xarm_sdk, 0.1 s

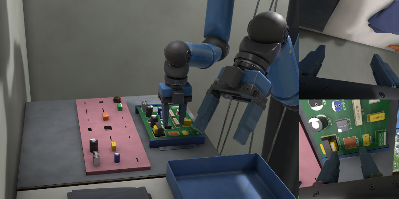R 368 -69 78, 0 0 -100, -93 37 0, 42. L 606 379 315, 65 20 -73, -7 98 20, 94. Base. Camera 1130 908 700, -52 -75 -41, -83 55 3
right.set_servo_cartesian([367.9, -68.6, 77.7, 179.8, 0.1, -111.6])
right.set_gripper_position(381)
left.set_servo_cartesian([606.2, 379.3, 315.2, 164.6, 40.6, 174.1])
left.set_gripper_position(850)
base.move(0.0, 0.0, 0.0)

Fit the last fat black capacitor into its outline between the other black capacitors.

right.set_servo_cartesian([429.0, -83.1, 77.3, 179.9, 0.1, -111.2])
left.set_servo_cartesian([606.6, 379.3, 314.9, 164.7, 40.6, 174.2])
base.move(0.1, 0.0, 0.0)
